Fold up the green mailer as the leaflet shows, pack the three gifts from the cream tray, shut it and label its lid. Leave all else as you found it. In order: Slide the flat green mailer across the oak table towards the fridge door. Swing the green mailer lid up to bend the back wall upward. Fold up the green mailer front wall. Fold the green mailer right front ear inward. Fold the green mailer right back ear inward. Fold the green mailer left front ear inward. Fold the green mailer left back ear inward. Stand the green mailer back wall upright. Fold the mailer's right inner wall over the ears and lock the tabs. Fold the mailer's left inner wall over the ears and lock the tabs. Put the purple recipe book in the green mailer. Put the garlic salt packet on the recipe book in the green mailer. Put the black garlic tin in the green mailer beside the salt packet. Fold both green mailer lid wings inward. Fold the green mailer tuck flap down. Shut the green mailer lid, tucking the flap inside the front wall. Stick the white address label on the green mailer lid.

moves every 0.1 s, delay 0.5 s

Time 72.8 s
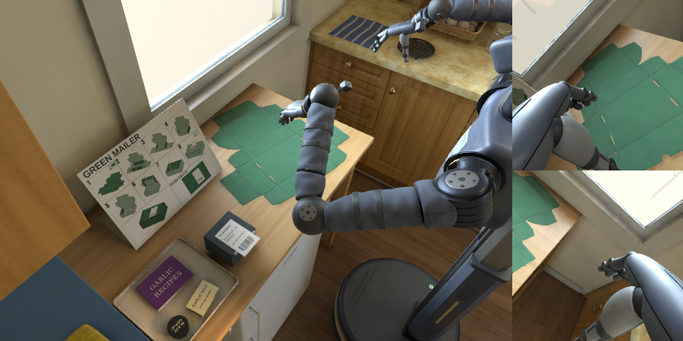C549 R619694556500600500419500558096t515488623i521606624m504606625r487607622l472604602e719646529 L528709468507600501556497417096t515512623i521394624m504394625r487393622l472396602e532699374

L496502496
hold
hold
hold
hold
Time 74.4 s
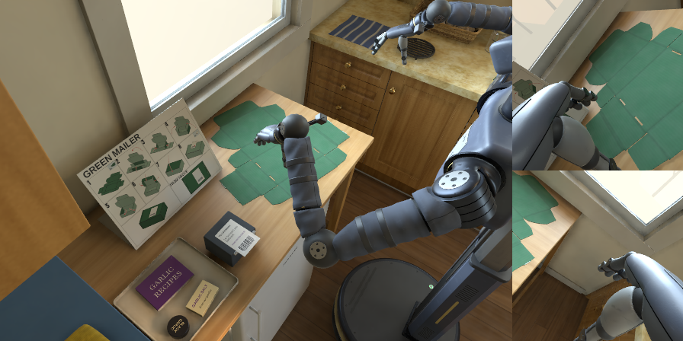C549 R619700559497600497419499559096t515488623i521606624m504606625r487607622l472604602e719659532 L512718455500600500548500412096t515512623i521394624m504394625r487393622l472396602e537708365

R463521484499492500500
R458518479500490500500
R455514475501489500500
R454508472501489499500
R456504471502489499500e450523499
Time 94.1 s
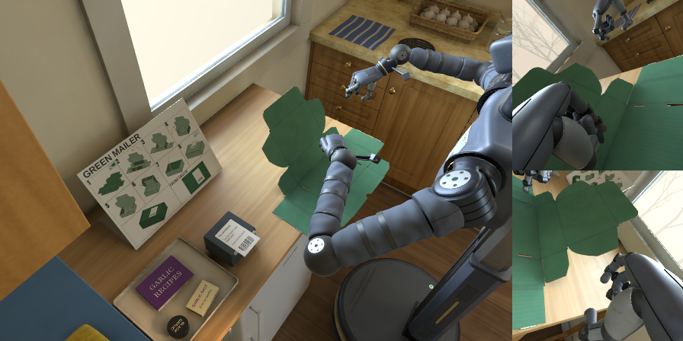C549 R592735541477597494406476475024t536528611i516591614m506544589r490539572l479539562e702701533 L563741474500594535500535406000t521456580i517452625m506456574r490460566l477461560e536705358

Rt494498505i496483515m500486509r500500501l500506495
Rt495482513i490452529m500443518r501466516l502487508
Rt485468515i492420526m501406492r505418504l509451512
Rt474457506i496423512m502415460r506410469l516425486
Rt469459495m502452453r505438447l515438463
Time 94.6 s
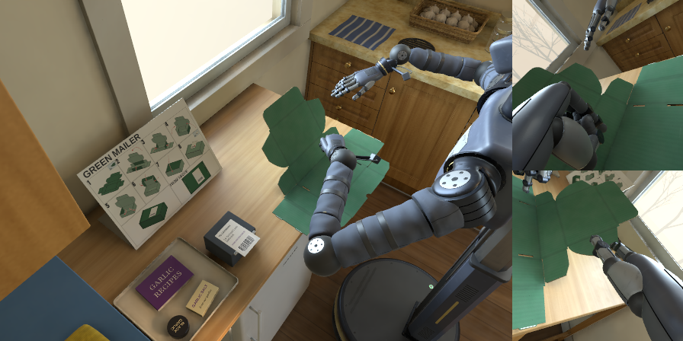C549 R592735541477597494406476475027t561602573i526642598m504648608r483638603l459617591e702701533 L563741474500594535500535406000t521456580i517452625m506456574r490460566l477461560e536705358

Rt478472494i501480496l512470458
Rt487484495i500495499
Rm500499495r501500495
Rt497497498i500497499l500500498 B497500500
Ri500498499r500500499 B486500500
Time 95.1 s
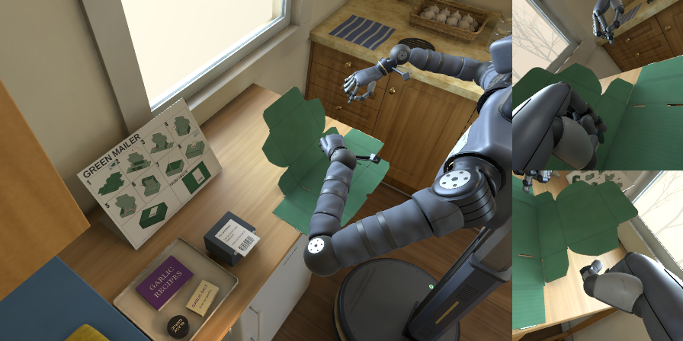C549 R592735541477597494406476475000t535561586i517555626m505546586r489543585l473543583e702701533 L563741474500594535500535406000t521456580i517452625m506456574r490460566l477461560e536706358

B472500500
Ri500499500 B463500500
Ri500500501 B464500500
B475500500
L497501502
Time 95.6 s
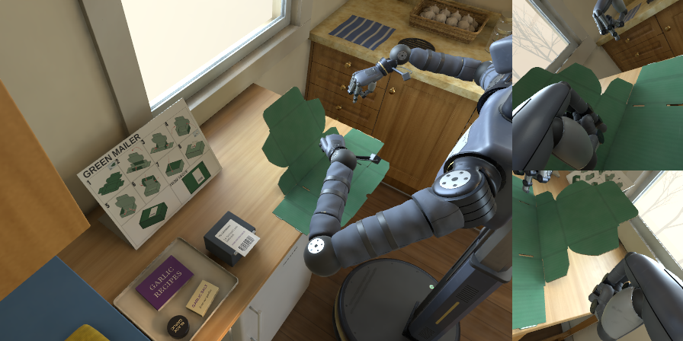C549 R593736541477597494406476475000t522544580i517548624m506543575r490540566l478538560e703701532 L564741473500594534500534406000t521456580i517452625m506456574r490460566l477461560e538705357

L494503505499500499500
hold
hold
hold
L503498497
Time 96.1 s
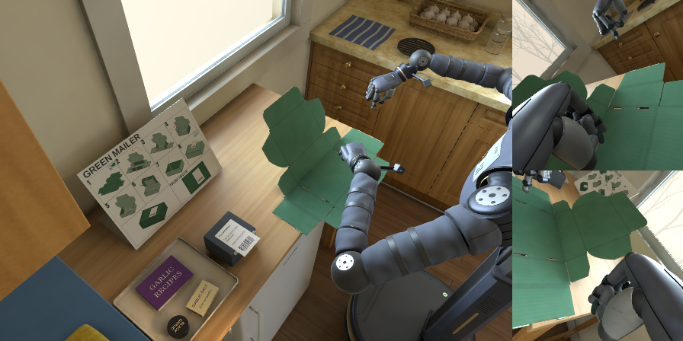C549 R607734530476597494406476474000t522544580i517547624m506543575r490540566l478539560e715701523 L578740463499594535500535406000t521456580i517452625m506456574r490460566l477461560e550706348

hold
hold
hold
hold
R508503481499500507500e520491496 L492505506498509500500
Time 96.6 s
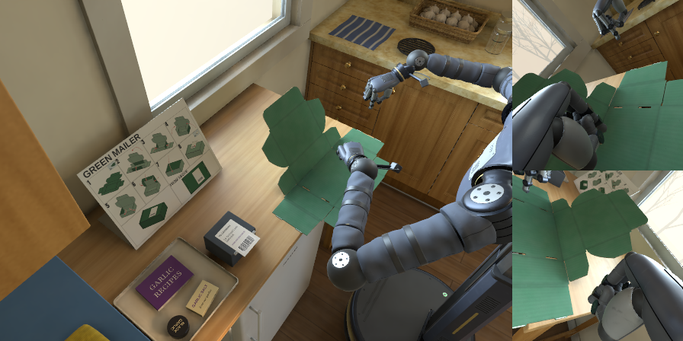C549 R606735531477597494406476474000t522544580i518547624m506543575r490540566l478539560e715701524 L576740464500594535500535406000t521456580i517452625m506456574r490460566l477461560e549705349

R514508463498500514500e536486489 L482511515497518501500
R516511457497500516500e538487485 L476511519497519501500e478453527
R514511460497500514500e530495484 L477511517498516501500e484462528
R513510464497500513500 L479512515498514500500e493482525
R512509464497500513500 L482514514498514500500e502507521
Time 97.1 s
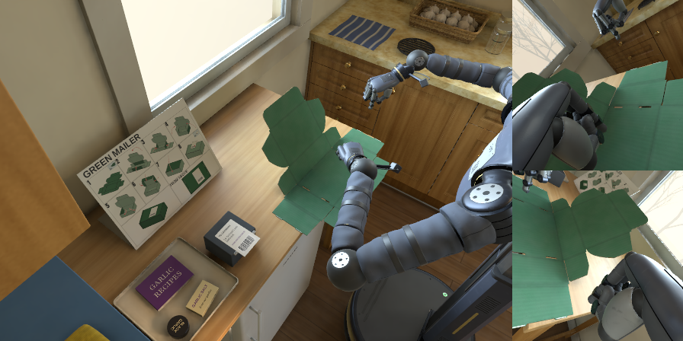C549 R606736529473596493407472475000t521544580i518547624m506543575r490540566l478539560e717699523 L575742465502594533496533406000t521456580i517452625m506456574r490460566l477461560e548703350

R514511457497500516500 L488519512499512500500e508524517
R518514448496500519500e529555428 L495527508499508500500e510528514
R520517444496500520500e526554413 L499529505500504501500
R519518443497501521500e517544406 L501528503
R512523448497503521500e502539400 L502523502500500500500
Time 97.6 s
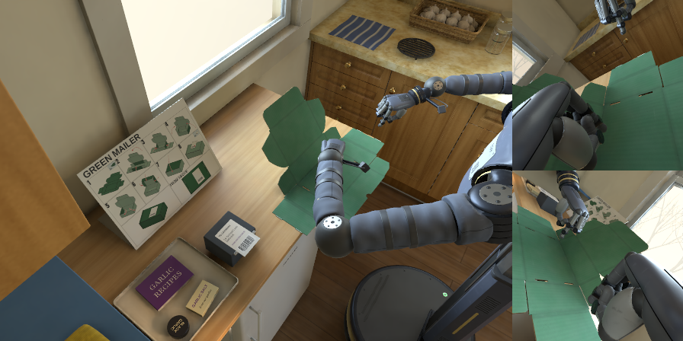C549 R613740508449585489418448477000t521544580i518547624m506543575r490540566l478539560e734699513 L563748474509596527467528410000t521456580i517452625m506456574r490460566l477461560e542690363

R503531454496506520500e485536399 L501516501
R494538461495508518500e471530414 L499511500500500500500
R488542468495510516500e462524431 L499510500
R485543473495511515500e456520444 L500509499i500501500
R483543475495511514500e452518455
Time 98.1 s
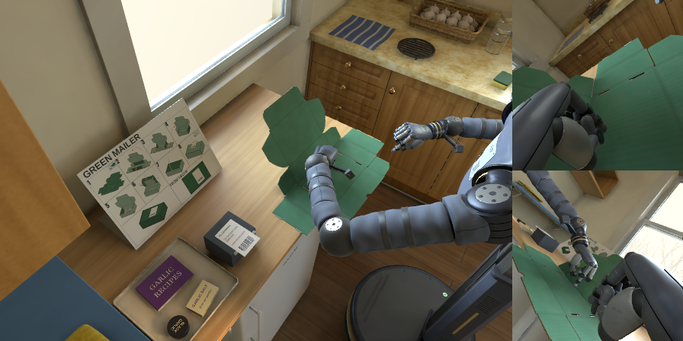C549 R621749480422560486442421483000t521544580i518547624m506543575r490540566l478539560e744724468 L563762477511596525460528412000t521456580i517452625m506456574r490460566l477461560e547702369

R486532481496508510500 Li500499500
R493515491 L500509499
hold
Li500499500
Li500499500
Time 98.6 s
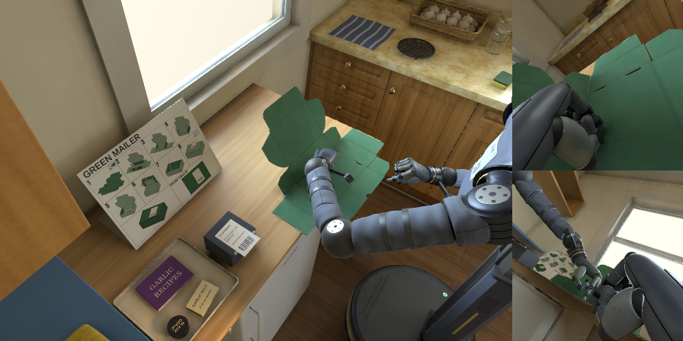C549 R615769463405533498467405500000t521544580i518547624m506543575r490540566l478539560e724737431 L563764477512596526461529413000t521456580i517453624m506456574r490460566l477461560e548704369

Li500499500
R499500501500500500500
R498500501
hold
R499501501
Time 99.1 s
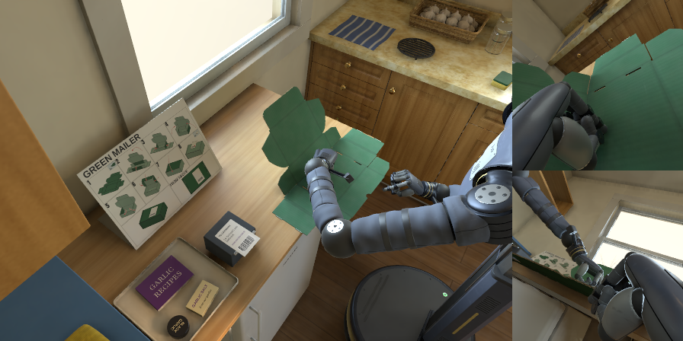C549 R613773461404529500471404502000t521544580i518547624m506543575r490540566l478539560e719738428 L563765478512596526461529413000t521456580i518454624m506456574r490460566l477461560e548704369

hold
hold
R489500505499498500500 Li499498501
R479499509498496500500
R476497510498496499500 Li499498501
R480494508498496498500 L499509499i499496501
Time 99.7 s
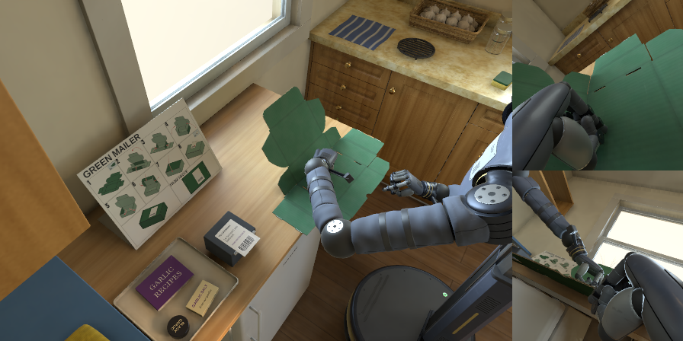C549 R613773461404529500471404502000t521544580i518547624m506543575r490540566l478539560e719738429 L563765478512596526461529413000t521456580i518454624m506456574r490460566l477461560e548704369

R487487504499498496500e505500509
R493481501501500493500i500502501
R495478500504501491500i499502501r500500502 Li499496501
R494477501505502491500i499503501 Li499495501
R494477504504500493500i499505502
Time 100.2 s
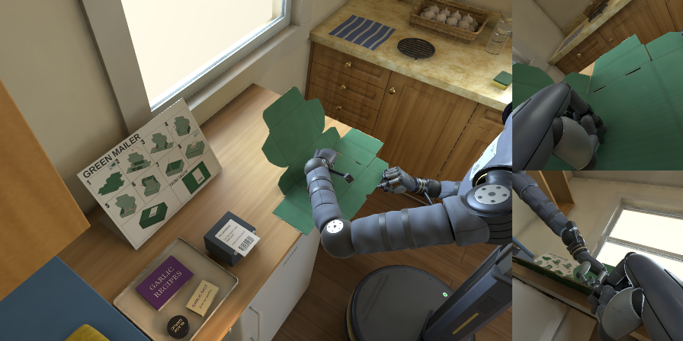C549 R605771464405530495470405503000t521544580i518545624m506543575r490540564l478539560e715742434 L562764478511596527461529413000t521456580i517452625m506456574r490460566l477461560e548704369

R492478506503496496500i498508503 Li499500500
R490480510502494496500i498508503e508503540 L503510499i500501500
R488482511501492495500i499507502 Li500502500
R486485512502490493500i499508503
R484487513503489492500i498510503 Li499497501
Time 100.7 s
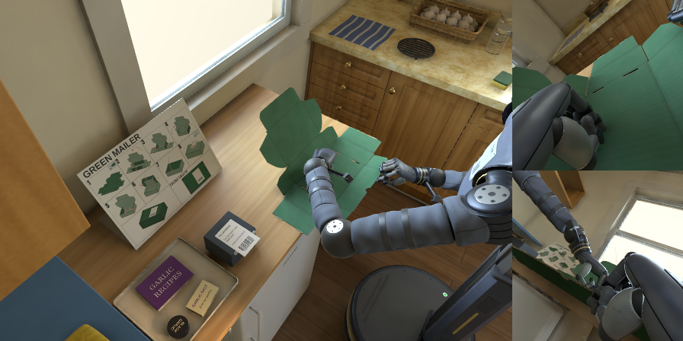C549 R603761464410543498457410498000t521544580i518543623m506543575r490540566l478539560e723739437 L562764478511596527461529413000t521456580i517450625m506456574r490460566l477461560e548704369

R482490514505488491500i498511504 Li500501500
R481493515506485490500i498511504
R481497516507483490500 Li500502499
R481500517507483490500e467474571
R480503516506486488500e465473559
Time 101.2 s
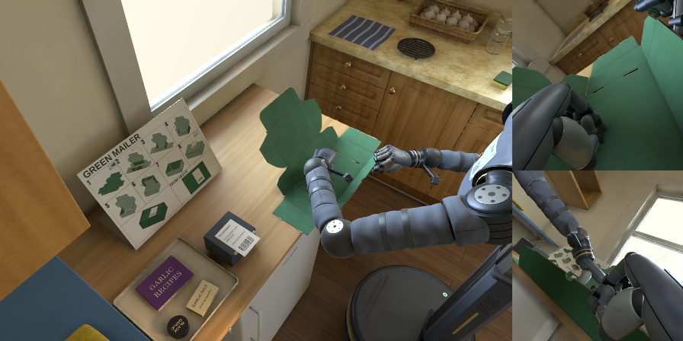C549 R597753469416553486449415486000t521544580i518544623m506543575r490540566l478539560e725739466 L562764478511596527461529413000t521456580i517451625m506456574r490460566l477461560e548704369

R481506515505490486500 Li500499500
R485508512503495489500
R489509510501498492500i499504501 Li499498501
R491509508500500494500 Li499497501
R491509507500501495500i499502500 Li500503499
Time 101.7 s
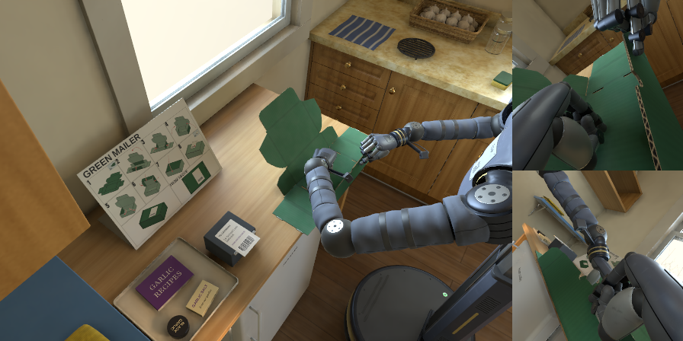C549 R588752476434570472441429462000t521544580i517549625m506543575r490540566l478539560e711727504 L562764478511596527461529413000t521456580i517452624m506456574r490460566l477461560e548704369

R494507505500501496500i499501500
R498503502500500499500 Li501504499
R506497496500500502500
R513492490500500504500 Li500502499
R518492485499502508500i499501500
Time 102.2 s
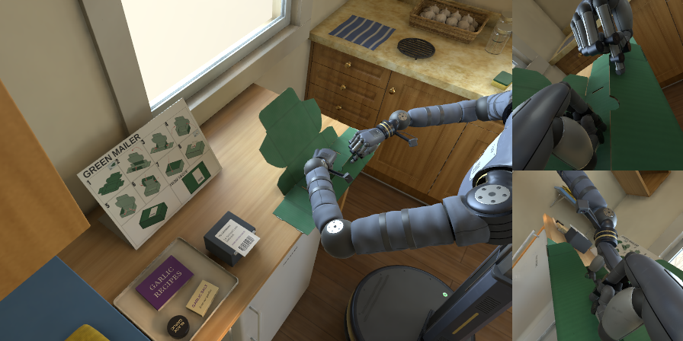C549 R583755480446579471433439457000t521544580i517551625m506543575r490540566l478539560e702722513 L562765478511596527461529413000t521456580i517451625m506456574r490460566l477461560e548704369

R521495483498505512500 Li500501499
R522500482495511514500
R521504482493516514500i499503501
R521510483492519514500i499503501e537534404
R519513485493519513500i500501500
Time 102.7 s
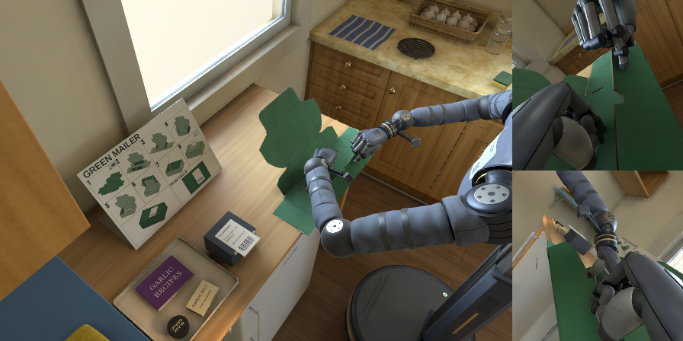C549 R588752477442576471436435458000t521544580i517549625m506543575r490540566l478539560e707722511 L562765478511596527461529413000t521456580i517453624m506456574r490460566l477461560e548704369

R513510491496513508500i500499500
R504505498 Li500499500
Ri500499500
hold
hold
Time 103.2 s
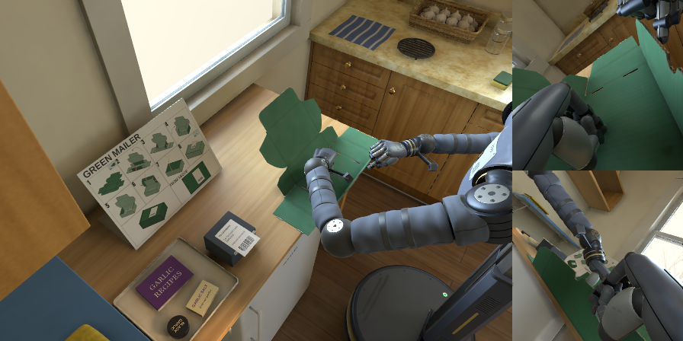C549 R598754468418555483447417483000t521544580i517550625m506543575r490540566l478539560e726737471 L562765478511596527461529413000t521456580i517453624m506456574r490460566l477461560e548704369

hold
R500500499
hold
hold
R499501500
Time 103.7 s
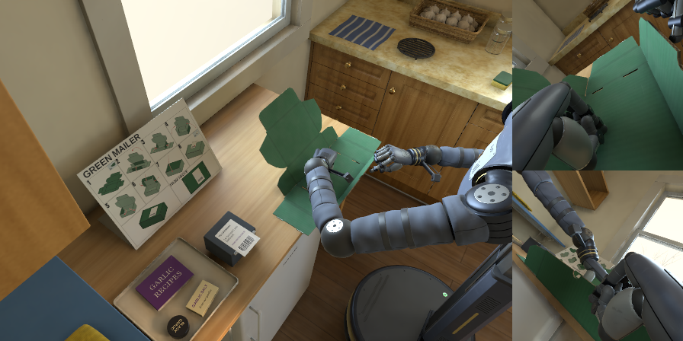C549 R599755468416553486448415486000t521544580i517548625m506543575r490540566l478539560e727738464 L562765478512596526461529413000t521456580i518454624m506456574r490460566l477461560e548704369

hold
Li499498501
R505502509500499500500
R515506524500496501500
R523509535500494502500e507493513
R525509539500494502500e506493517
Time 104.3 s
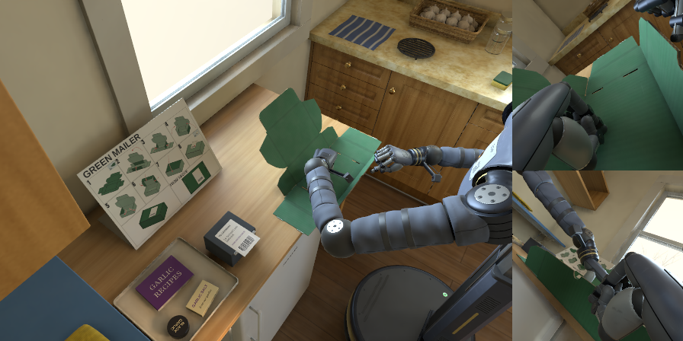C549 R599755467417553486448416486000t521544580i517548625m506543575r490540566l478539560e727738464 L562765478512596526461529413000t521456580i517454624m506456574r490460566l477461560e548704369

R524509539500494502500e504494518 Li500499500
R522509538501494502500e501495520
R511504533500495502500e496497521 Li499498501
R495496525499496501500 Li499497501
R482492517499496499500
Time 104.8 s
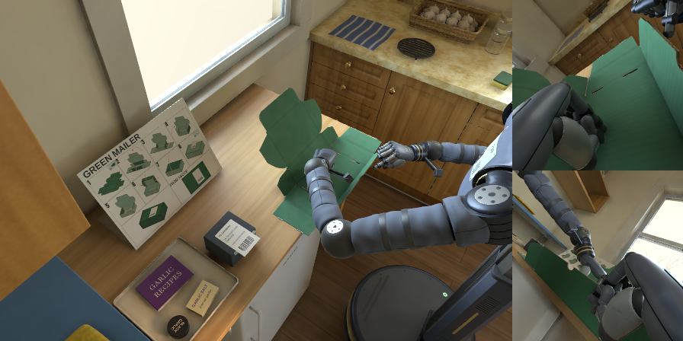C549 R607757477416552482451415483000t521544580i517548625m506543575r490540566l478539560e730736468 L562764478512596526461529413000t521456580i517453624m506456574r490460566l477461560e548704369

R478491513499495498500
R476491511498493497500
R474491507496490496500 Li500499500
R473493503497490494500i500502501
R473495499500492493500i500503501e477494528 Li500500499
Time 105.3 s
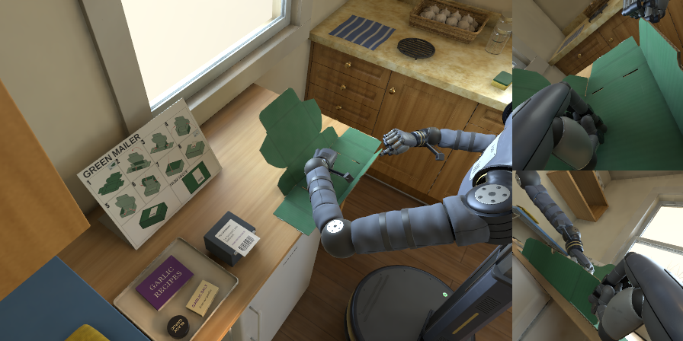C549 R612758494417549473456413479000t521544580i517548624m506543575r490540566l478539560e726735480 L562764478512596526461529413000t521456580i517452624m506456574r490460566l477461560e548704369

R474497495502493492500e478492526
R475500490503492490500i499503501e478492524 Li500499500
R476503486504493489500i499503501e479491523 Li500500501
R478504483504494488500i499503501e481490521
R482505482504495487500i499503501
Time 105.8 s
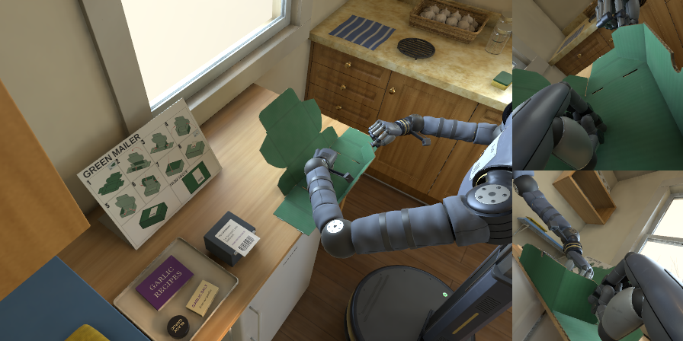C549 R599754496426554459453416475000t521544580i518546624m506543575r490540566l478539560e713734494 L562764478512596526461529413000t521456580i517452624m506456574r490460566l477461560e548704369

R486507480504495488500 Li500501500
R491509479503494489500 Li500499500
R495510478502492491500
R499511479501491492500i500499500 Li500499500
R503511479499491493500 Li500501500
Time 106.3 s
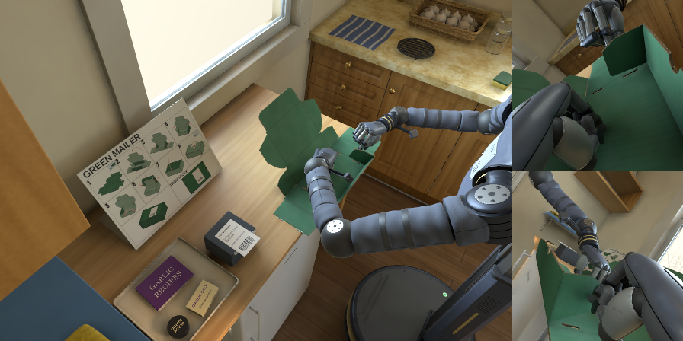C549 R588755489443569455441428463000t521544580i517548625m506543575r490540566l478539560e702729506 L562764478512596526461529413000t521456580i517452625m506456574r490460566l477461560e548704369

R504508484499493495500
R503504492499496497500 Li500502500
R499499505500501501500i500499500 Li499500500
R495494517501507505500 Li499500500
R495490524500510508500
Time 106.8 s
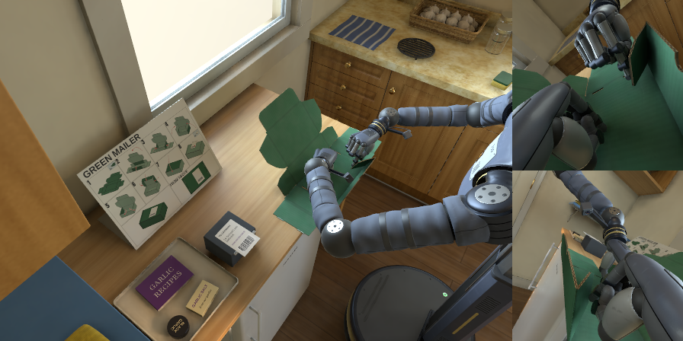C549 R586760478463579452435441452000t521544580i517550625m506543575r490540566l478539560e694727510 L562764478512596527461529413000t521456580i517452624m506456574r490460566l477461560e548704369

R499489527499510510500
R505489528498509511500
R511491527496507513500
R517493524495507514500e522507484
R521496522495508513500 Li500499500
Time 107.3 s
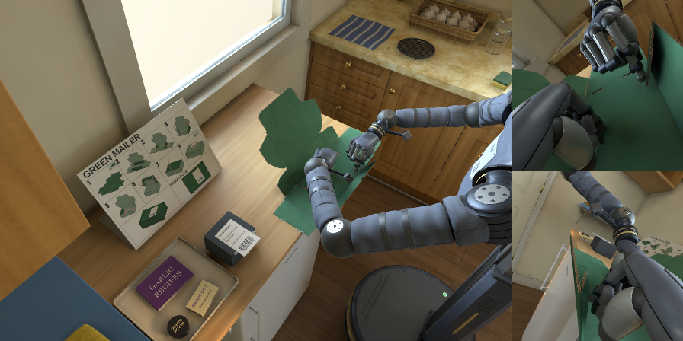C549 R586759479461579452435440453000t521544580i517548624m506543575r490540566l478539560e696727509 L562764478512596526461529413000t521456580i517452624m506456574r490460566l477461560e548704369

R520495527496508504500
R516493534498505489500
R510492532499503484500 Li499498501
R504497517500502490500
R500500504
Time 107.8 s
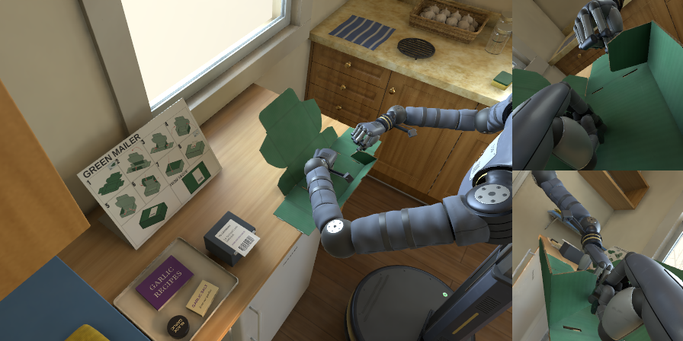C549 R591754492438565455445424466000t521544580i517547624m506543575r490540566l478539560e708730502 L562764478512596526461529413000t521456580i517452624m506456574r490460566l477461560e548704369

hold
hold
hold
hold
R499502501
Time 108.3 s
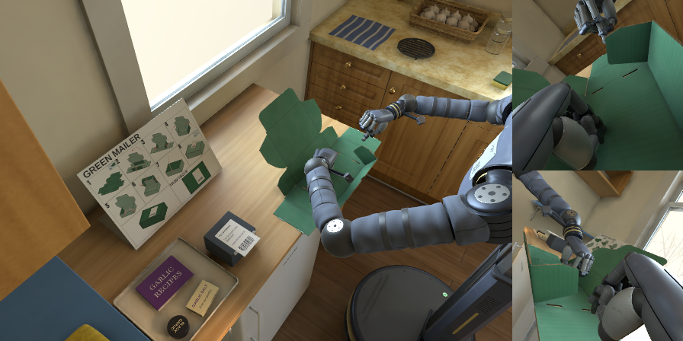C549 R598751504443571458433430473000t521544580i517547624m506543575r490540566l478539560e712723508 L562764478512596526461529413000t521456580i517453624m506456574r490460566l477461560e548704369

hold
hold
hold
R485505521499502491500
R470508540498505483500e465485527
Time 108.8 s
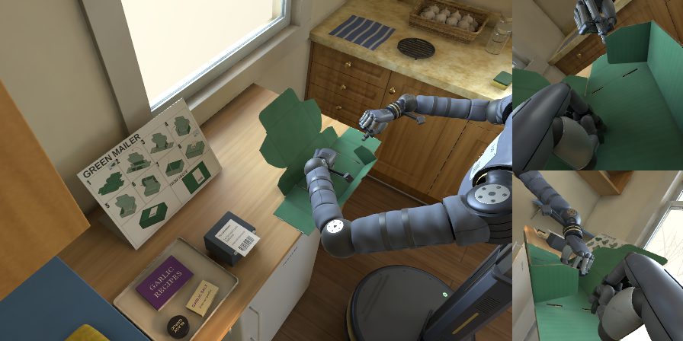C549 R597751504443571459433431473000t521544580i517547624m506543575r490540566l478539560e712723508 L562764478512596526461529413000t521456580i517452624m506456574r490460566l477461560e548704369

R463509549497508480500e456481530
R464511547497508479500
R464513540496508480500
R464515531495507483500
R466517514494506488500
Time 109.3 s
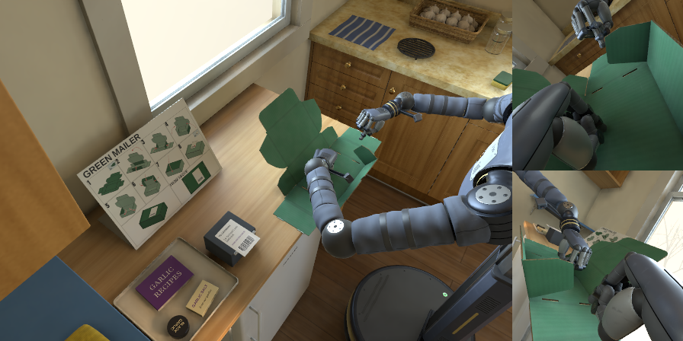C549 R592753512450577459425438476000t521544580i517547624m506543575r490540566l478539560e705720514 L562764478511596527461529413000t521456580i517452625m506456574r490460566l477461560e548704369

R471514499494505492500
R485506488495504495500
R499495485495503497500
R509488486494503498500
R513486486493503499500i500502501
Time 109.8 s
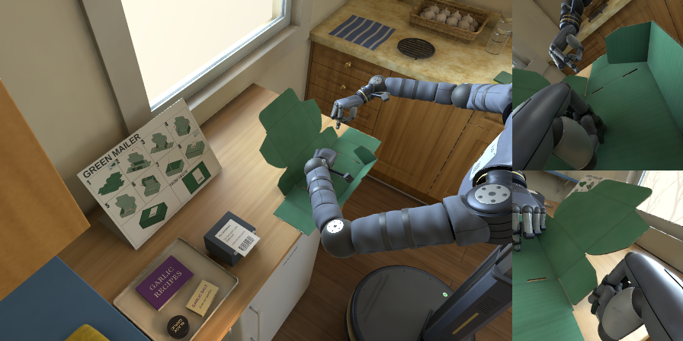C549 R574760530471585456407464491000t521544580i517547624m506543575r490540566l478539560e678715520 L562764478512596526461529413000t521456580i517452624m506456574r490460566l477461560e548704369

R511485484493503502500
R508486482494501506500
R504488479495500508500e516506496
R501492477496499509500e513508494
R498495476499499510500
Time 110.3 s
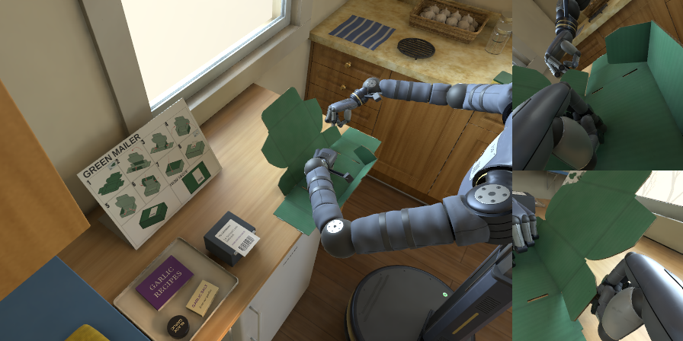C549 R574757523473582449405469501000t521544580i517547624m506543575r490540566l478539560e681715521 L562764478512596526461529413000t521456580i517453624m506456574r490460566l477461560e548704369

R495499475503499511500i500499500
R491503474507500510500 Li500497501
R488506475509502507500
R486508478510503505500
R484510481511503503500i499501500
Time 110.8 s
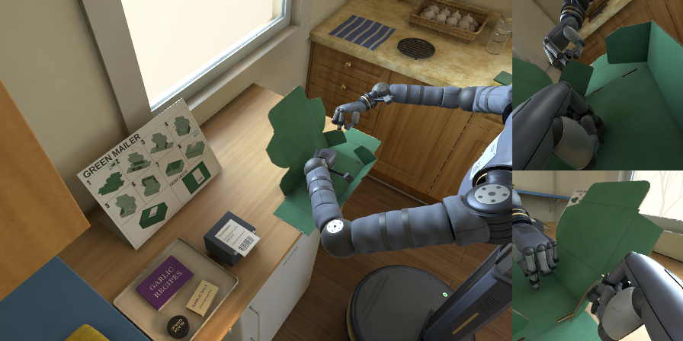C549 R575751511462573444410456503000t521544580i517549625m506543575r490540566l478539560e690718518 L562764478512596526461529413000t521456580i517452624m506456574r490460566l477461560e548704369

R481512487509502501500 Li499498500
R479514491507501501500i499502501
R479517496505500501500
R480517499504499501500
R487510502502499501500i499502501
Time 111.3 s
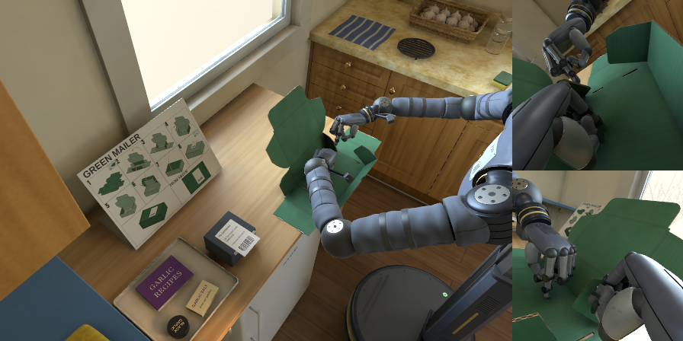C549 R569754499452576457416446498000t521544580i517546624m506543575r490540566l478539560e690723514 L562764478512596526461529413000t521456580i517452625m506456574r490460566l477461560e548704369

R497503501i499501500e497499500
R511493502498501499500i499502501
R521484504495501498500i499502501
R526481510492500498500 Li499496501
R525483517489498498500
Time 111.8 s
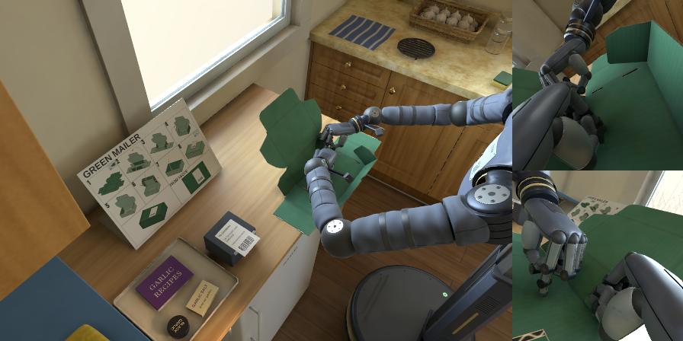C549 R560761496450579464417444492000t521544580i517547624m506543575r490540566l478539560e680727510 L562765478512596526461529413000t521456580i517453624m506456574r490460566l477461560e548704369

R520488525487497495500i500501500 Li499495501
R517492529487497492500i500501500 Li499494501
R520489526494498490500i500501500 Li499494501
R525485517503498488500 Li499493501
R525475505513494488500i500502501e517458528
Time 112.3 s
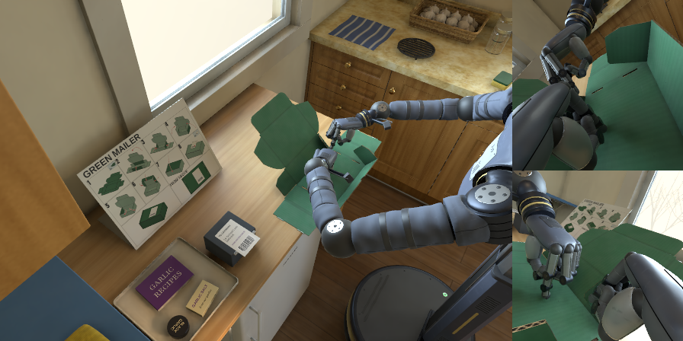C549 R570754500452576456416446498000t521544580i517548625m506543575r490540566l478539560e690723514 L562765478512596526461529413000t521456580i517453624m506456574r490460566l477461560e548704369

R522466496519489488500i500502501 Li498492502
R513461489521485489500 Li498491502
R506460485520482489500
R502460485520480489500 Li498491502
R502462486518481490500 Li498491502
